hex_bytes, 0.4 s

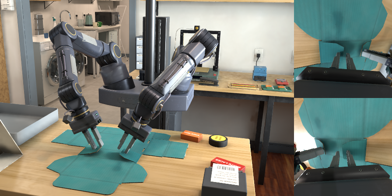R -183 516 1142, 44 89 -11, -86 46 23, 22. L -79 516 1115, -44 89 12, -86 -45 22, 19. Base. Camera 549, 0 28 96, 100 -1 0

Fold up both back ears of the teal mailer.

6A081E51C62780B7FA9EE69E7E35249DB812808A01800800800
